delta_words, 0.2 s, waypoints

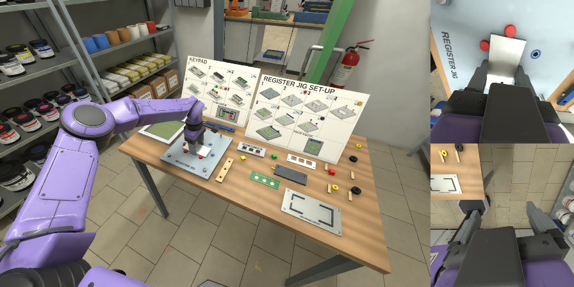R 634 273 135, 0 100 0, 96 0 -27, 94. L -84 560 534, 0 100 0, 45 0 89, 55. Base. Head 16 45. Camera 1471, 0 71 71, 100 0 0

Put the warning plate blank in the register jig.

R right 0 close 52 L away 1 tipaway 0 open 13 E500500
